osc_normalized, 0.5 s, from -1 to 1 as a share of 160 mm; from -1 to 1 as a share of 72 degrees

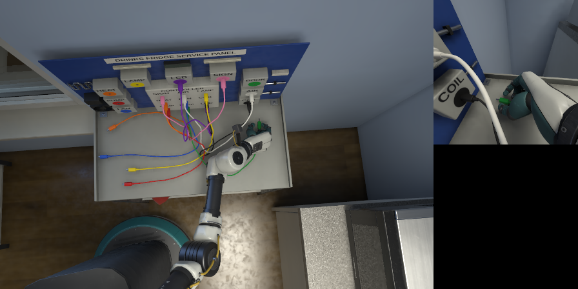R 504 -641 38, 67 -13 -73, -20 -98 0, 10, tips 15 29 124, 15 65 125, 6 44 74, -10 40 66, -21 39 60. Base. Camera 248 -440 1270, 17 -3 -98, -19 -98 0

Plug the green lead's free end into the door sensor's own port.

[-0.005, -0.044, -0.113, 0.001, 0.000, 0.007, 0.78, 0.000, 0.000, 0.000, 0.000, 0.000, 0.000, 0.000, 0.000, 0.000, 0.000, 0.000, 0.000, 0.000, 0.000, 0.000, 0.000, 0.000, 0.000]
